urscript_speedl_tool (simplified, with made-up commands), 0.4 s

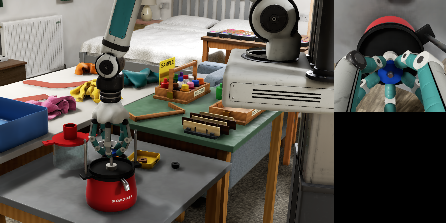R -148 547 1335, 0 100 0, 54 0 -84, 34, tips 0 -23 147, 23 -7 146, 15 20 146, -16 21 147, -23 -7 146. Base. Camera 712, 1 31 95, 100 -3 0

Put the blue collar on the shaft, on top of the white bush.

speedl(in_tool([0.001, -0.001, 0.077, 0.00, 0.00, 0.00]), a=5)
rq_move(224)
set_thumb([0.000, 0.000, 0.000])
set_index([0.000, 0.000, 0.000])
set_middle([0.000, 0.000, 0.000])
set_ring([0.000, 0.000, 0.000])
set_little([0.000, 0.000, 0.000])
set_base([0.000, 0.000, 0.000])
